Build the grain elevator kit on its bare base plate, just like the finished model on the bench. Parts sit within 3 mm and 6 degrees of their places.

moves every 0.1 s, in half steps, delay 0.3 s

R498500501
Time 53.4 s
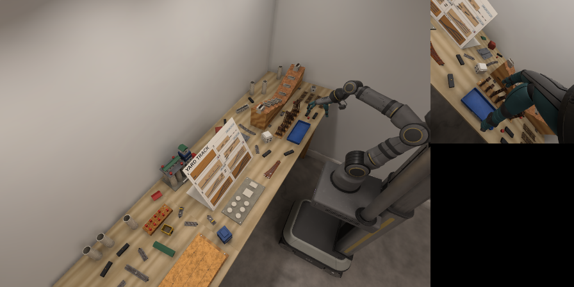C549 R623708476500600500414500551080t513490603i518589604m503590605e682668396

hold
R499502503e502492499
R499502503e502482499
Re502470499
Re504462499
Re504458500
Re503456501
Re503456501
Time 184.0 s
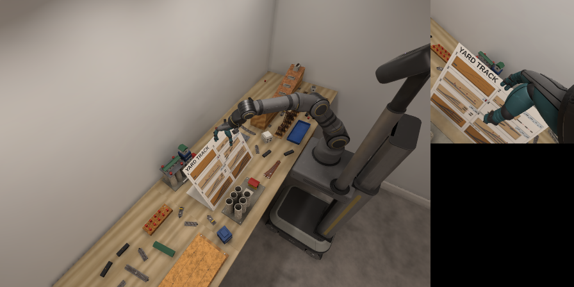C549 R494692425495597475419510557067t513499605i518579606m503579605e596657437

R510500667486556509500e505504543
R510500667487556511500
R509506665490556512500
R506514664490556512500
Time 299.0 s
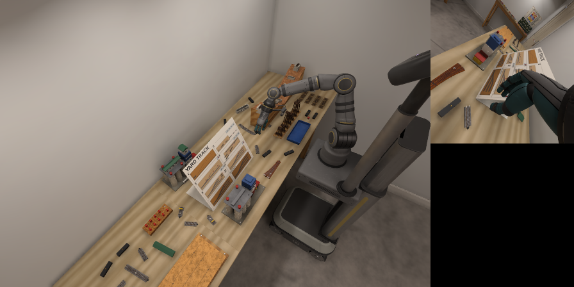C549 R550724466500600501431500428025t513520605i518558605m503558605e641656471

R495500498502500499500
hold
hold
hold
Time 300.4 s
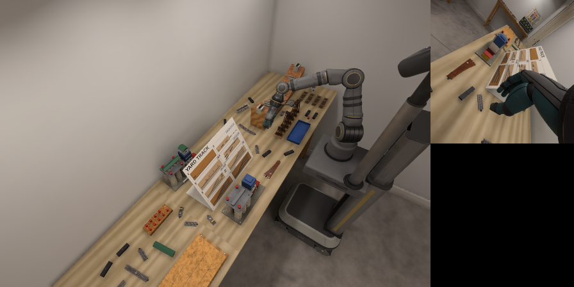C549 R560724475500600502430501428025t513520605i518558605m503558605e650655475

R617500606497510499500
R624500601497510499500
R630500590499510498500
R637500579499510498500
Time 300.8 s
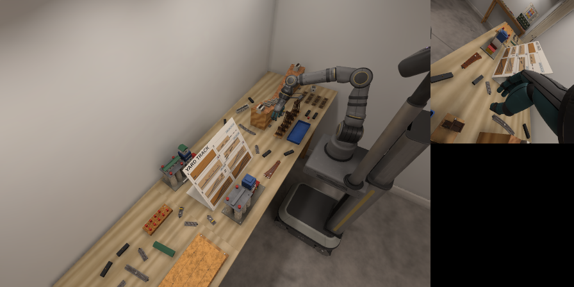C549 R577724492499600501426501433025t513520605i518558605m503558605e661655474

R641502569499510498500
R645506561499510498500
R641522562500510500500
R635540564500512500500
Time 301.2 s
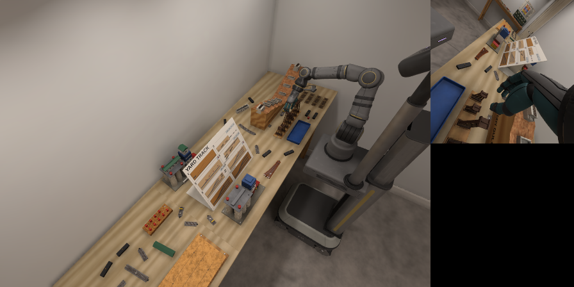C549 R600724507500600501422500437025t513520605i518558605m503558605e671655471

R618566569499514498500
R601588571499514498500
R579608568499514498500
R563616564499512498500
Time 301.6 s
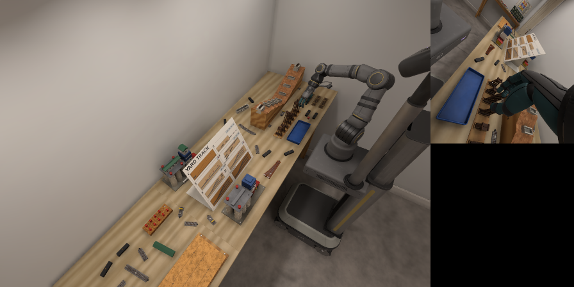C549 R625728518499600500418499443025t513520605i518558605m503558605e681659470

R538600545501510497500
R518576525
R503542507
R498520501
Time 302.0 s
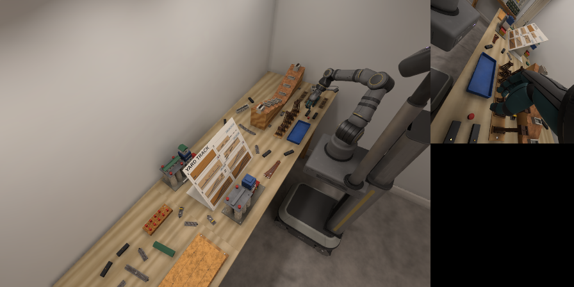C549 R639746530499600499414499450025t513520605i518558605m503558605e687670480

R498504501500500500500
R498500501
hold
hold
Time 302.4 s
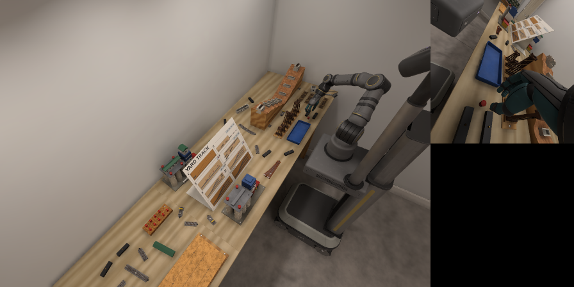C549 R640754531500600500413500451025t513520605i518558605m503558605e687673482

hold
R500514500
R500532500
R499556498
R497568499
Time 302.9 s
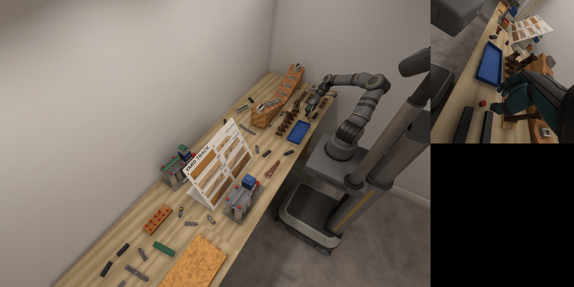C549 R640754532500600500413500451025t513520605i518558605m503558605e687673482

R497566499
R498552501t500504499i500498500m500498500
R500530500t500507499i500496500m500496500
Rt500506500m500496500
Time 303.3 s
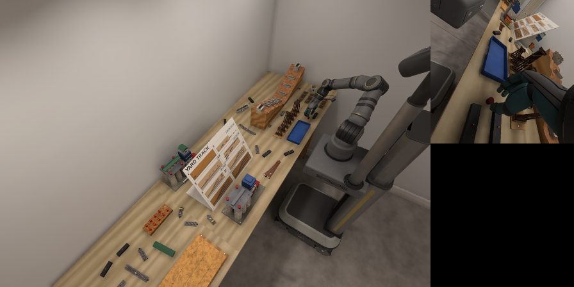C549 R640765531500600499413499451025t513520605i518558605m503558605e688678486

Ri500496500m500495500
R498500501t500503500i500496500m500495500
R498500501t500504500i500496500m500495500
Rt500505500i500496500m500495500
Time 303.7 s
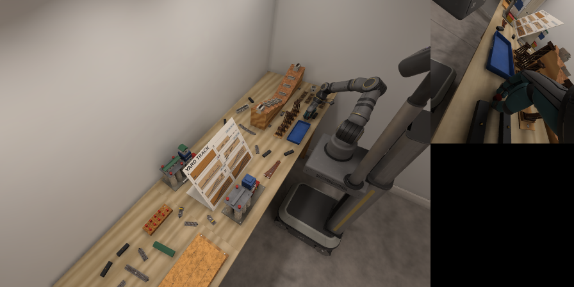C549 R640769531500600500413500451015t513526605i518554605m503554605e688680487

Rt500502500m500495500
Rt500499500i500501500m500495500
Rt500502500i500499500m500499500
Rt500507498i500496499
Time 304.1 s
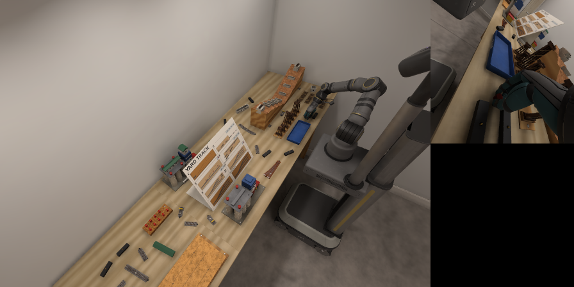C549 R640769531500600500413500451008t513529605i518550606m503548605e688680487

hold
R500496500m500499499
R500480500m501498499
R497454499
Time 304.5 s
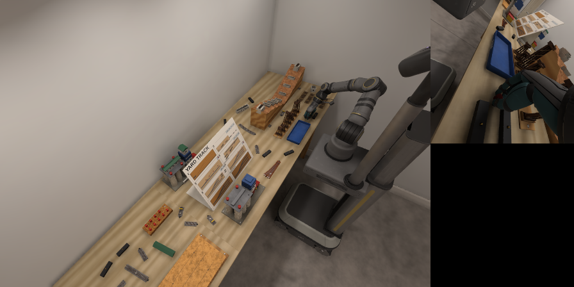C549 R640769531500600500413500451006t513530605i518550606m503548606e688680487

R493414488t501505499i499496499e499454464
R488380473500498500500
R483358460
R475354452500496500500m500497499
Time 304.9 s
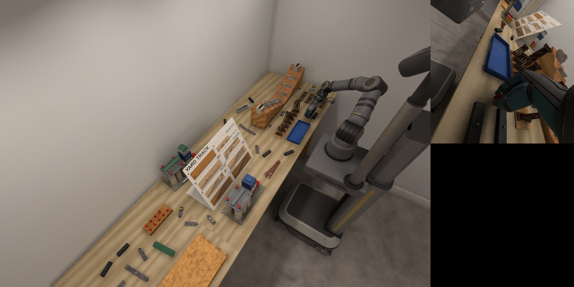C549 R640762531500600500413500451006t512530604i518550606m504548606e688676484

R455360444t501507498
R433374435498496501500
R402406432498496501500
R378438431
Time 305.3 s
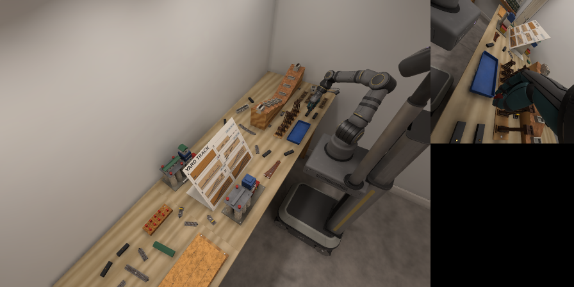C549 R636737523500600501413500450006t513530605i518550606m504548605e684662471

R359468433
R351486434498498501500
R349496435
R348500436498498501500
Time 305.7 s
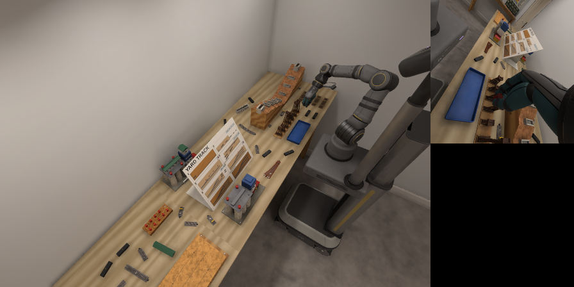C549 R617724511500600501414501448006t513530605i518550606m504547605e675653463

R348500436
R349500435501498502500
R354500425501498502500
R362500413
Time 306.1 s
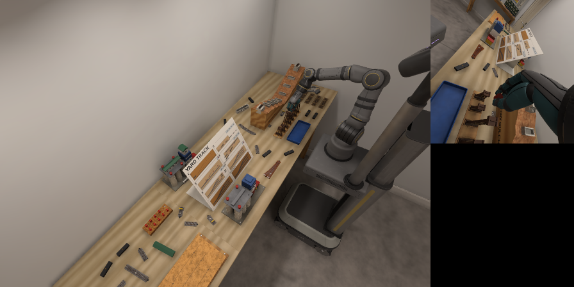C549 R591724500501600500415501447006t513530605i518550606m504547605e665651466

R379500394
R397500379
R418498362501498502500
R432498353
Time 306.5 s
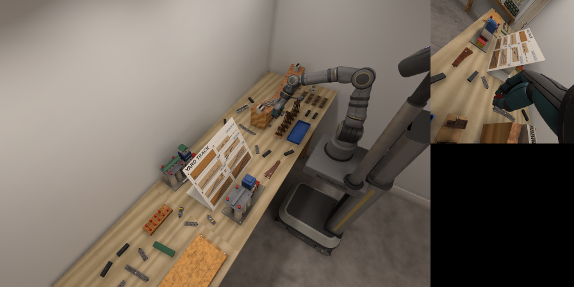C549 R568724486501600500416501446006t513530605i518550606m504547605e654652469

R445500348
R449500346
R450500346498498501500
R450498346
